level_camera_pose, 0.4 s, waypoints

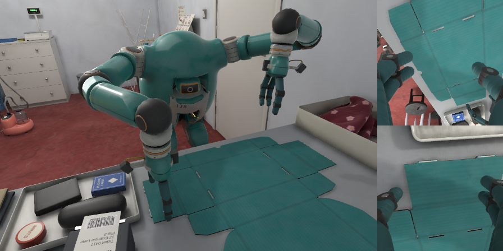R -88 416 434, -5 99 12, -33 -13 93, 106, tips 0 -61 148, 12 62 148, -12 62 148. L 242 275 659, -11 99 -13, -2 -13 -99, 80, tips 0 53 146, 12 -44 147, -12 -44 147. Base. Camera 1238, -2 46 89, 100 4 0
R478604358495599512467487593106t500500500i500500500m500500500 L561569415489599487498487401080t500500500i500500500m500500500 B500500500

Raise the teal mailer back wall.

R478604358495599512467487593116t500494498i500504499m500504499 L574576405483596480560494420061t500486500i500506500m500506500
